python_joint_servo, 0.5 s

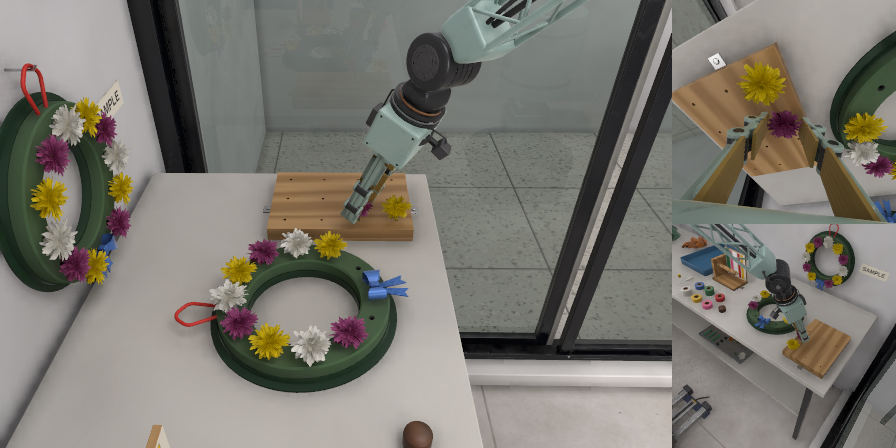R joints 42 43 90 12 24 -21, 782 -634 46, 35 -20 -92, 50 87 0, 53. Torso joints 55. Base. Camera 812 238 655, 2 -80 -61, -100 -2 -1
arm.servo_j([0.729, 0.754, 1.575, 0.204, 0.414, -0.374])
arm.gripper.move(0.053)
torso.move(0.055)
base.move(0.000, 0.000, 0.000)

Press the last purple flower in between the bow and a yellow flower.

arm.servo_j([0.728, 0.725, 1.558, 0.184, 0.460, -0.351])
